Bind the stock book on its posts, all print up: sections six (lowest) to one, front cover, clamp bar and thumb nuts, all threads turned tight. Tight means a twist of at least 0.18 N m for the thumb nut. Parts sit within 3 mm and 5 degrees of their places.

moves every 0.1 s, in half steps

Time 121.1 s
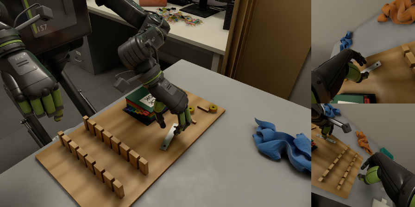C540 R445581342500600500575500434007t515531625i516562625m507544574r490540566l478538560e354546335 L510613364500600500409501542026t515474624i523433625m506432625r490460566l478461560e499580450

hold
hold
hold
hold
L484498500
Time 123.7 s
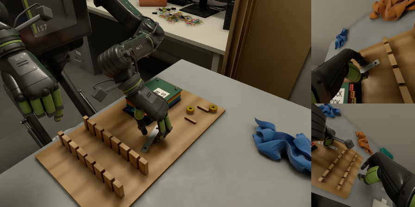C540 R445581342500600500575500434007t515531625i516562625m507544574r490540566l478538560e354546335 L497618363500600500409499541026t515474624i523433625m506432625r490460566l478461560e494583447

L500506503
L497508503
L498506501
L500502503
L500498503
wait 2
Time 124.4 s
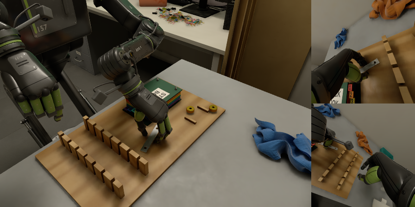C540 R445581342500600500575500434007t515531625i516562625m507544574r490540566l478538560e354546335 L497619363500600501409500541026t515474624i523433625m506432625r490460566l478461560e494583446

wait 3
Lt500495500i500504500m500504500
hold
Li500504500m500504500
Lt500496500i500505500m500505500
hold
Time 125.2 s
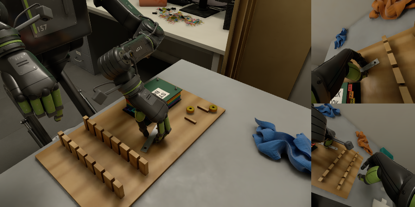C540 R445581342500600500575500434007t515531625i516562625m507544574r490540566l478538560e354546335 L497619363500600501409500541017t515469624i523437625m506437625r490460566l478461560e494583446

Lt500497500i500505500m500505500
Lt500501500i500505500m500502500
Lt500499500i500501500m500501500
Lt501493498i500502499m500502499r500500499l501500499
Lt501491498r500500497l501500497
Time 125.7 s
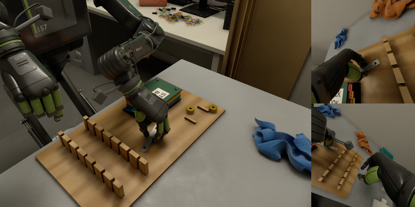C540 R445581342500600500575500434007t515531625i516562625m507544574r490540566l478538560e354546335 L497619363500600501409500541013t515468624i524440626m506440625r490460566l479461560e494583446

Lt501491498i499503499m500503499
Lm500504499r500500497
Lr500500497l500500498
Li500504499
Lr500499498l500499498
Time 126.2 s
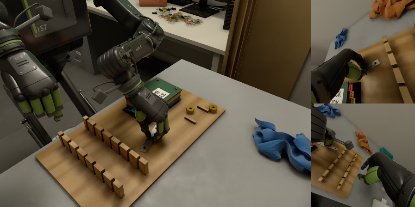C540 R445581342500600500575500434007t515531625i516562625m507544574r490540566l478538560e354546335 L497619363500600501409500541005t515463623i523443625m507442625r490460561l479461556e494583446

hold
hold
L500494503t500495499m499503499r500499499l500500499
L500484503t500494498i499502499r500499498l500499498
L500466503t500493498i499502499m500504498
L500446503i499502499r500499498l500499498
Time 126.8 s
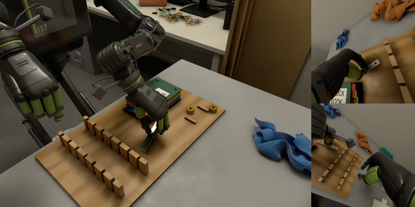C540 R445581342500600500575500434007t515531625i516562625m507544574r490540566l478538560e354546335 L497614363500600501409499541002t515461623i523446624m506442625r490459559l478459553e494582446

L500422506500502500500r500499498
L501412510498508501500i500501500l500500498
L503438521497524500500r499499498
L507474536499538498500
L510494545500546500500e545506564
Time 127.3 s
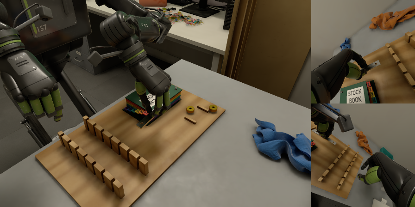C540 R445581342500600500575500434007t515531625i516562625m507544574r490540566l478538560e354546335 L498600368500600500419500559002t515461623i523447624m507441625r490457556l478459551e500577450

L508496546500550500500
L508498546498550501500
L507498544498550501500l500499500
L508498546498552501500
L508498546500552500500
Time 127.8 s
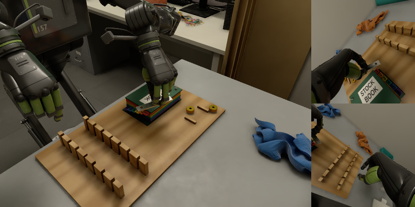C540 R445581342500600500575500434007t515531625i516562625m507544574r490540566l478538560e354546335 L500600380500600500455500589002t515461623i523447624m507441625r489457556l478458551e510579469

L508498546499550498500
L508498546499550498500
L508498546500550500500
L508498546500550500500
L507498544500552500500
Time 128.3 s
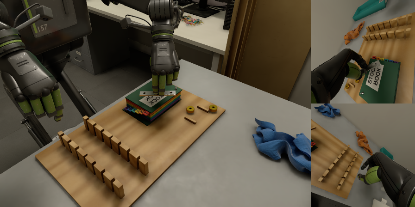C540 R445581342500600500575500434007t515531625i516562625m507544574r490540566l478538560e354546335 L502600391500600499500501600002t515461623i523447624m507441625r489457556l478458551e514579484

L508498546500552500500
L508498546500550500500
L508500546500550500500
L507498544500550500500
L507498542500550500500
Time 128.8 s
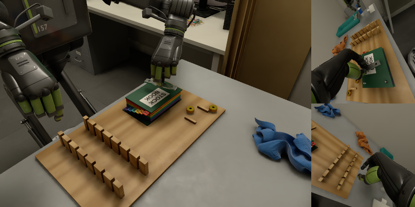C540 R445581342500600500575500434007t515531625i516562625m507544574r490540566l478538560e354546335 L504600403500600499546501589002t515461623i523447624m507441625r489457556l478458551e515578493

L506498537500544500500
L504500531500536500500
L501506523500524500500
L502512514502514499500
L501508507502506499500
